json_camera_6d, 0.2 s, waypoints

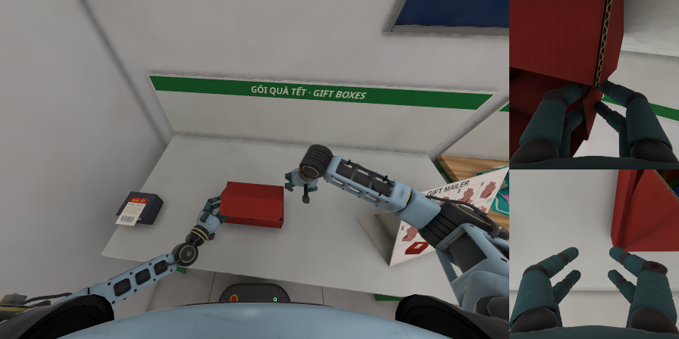R 170 61 652, 4 38 93, -99 -8 7, 39, tips 19 -28 131, 19 28 131, -19 28 131, -19 -28 131. L -119 124 663, 43 -61 67, -90 -25 35, 0, tips 19 7 130, 19 -6 131, -19 -6 131, -19 6 130. Base. Head 0 52. Camera 710, 0 -61 -79
{"right": {"position": [0.170, 0.061, 0.652], "rotation": [-0.099, 0.924, -0.370, -0.994, -0.078, 0.072], "gripper": 0.039, "thumb": [0.019, -0.028, 0.131], "index": [0.019, 0.028, 0.131], "middle": [-0.019, 0.028, 0.131], "ring": [-0.019, -0.028, 0.131]}, "left": {"position": [-0.119, 0.124, 0.663], "rotation": [0.050, 0.756, 0.653, -0.903, -0.246, 0.353], "gripper": 0.000, "thumb": [0.019, 0.007, 0.130], "index": [0.019, -0.006, 0.131], "middle": [-0.019, -0.006, 0.131], "ring": [-0.019, 0.006, 0.130]}, "base": [0.000, 0.000, 0.000], "head": [0.000, 0.907]}

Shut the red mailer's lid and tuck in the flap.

{"right": {"position": [0.105, 0.039, 0.654], "rotation": [-0.095, 0.820, -0.565, -0.995, -0.073, 0.063], "gripper": 0.039, "thumb": [0.019, -0.028, 0.131], "index": [0.019, 0.028, 0.131], "middle": [-0.019, 0.029, 0.131], "ring": [-0.019, -0.028, 0.131]}, "left": {"position": [-0.119, 0.124, 0.664], "rotation": [0.054, 0.756, 0.652, -0.901, -0.245, 0.358], "gripper": 0.000, "thumb": [0.019, -0.007, 0.124], "index": [0.018, 0.026, 0.107], "middle": [-0.020, 0.026, 0.105], "ring": [-0.020, -0.017, 0.116]}, "base": [0.000, 0.000, 0.000], "head": [-0.002, 0.907]}
